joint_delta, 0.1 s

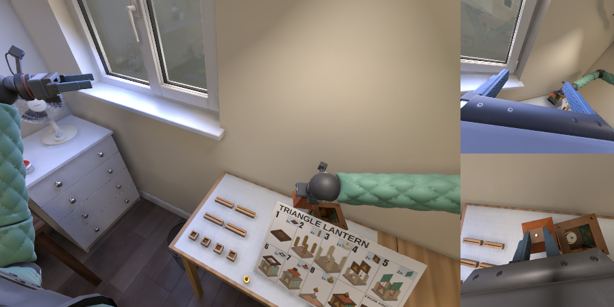R joints 84 40 -115 117 -145 62 90, 713 -93 198, 53 9 -84, 17 -99 0, 25. L joints 5 40 45 115 -72 79 -25, 585 607 608, 70 -71 -7, -69 -70 19, 110. Torso joints 901. Base. Camera 142 30 867, 70 23 -67, 31 -95 0

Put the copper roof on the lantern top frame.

R513560483519498459455498 L499499500498500501498500 T502 B500500500
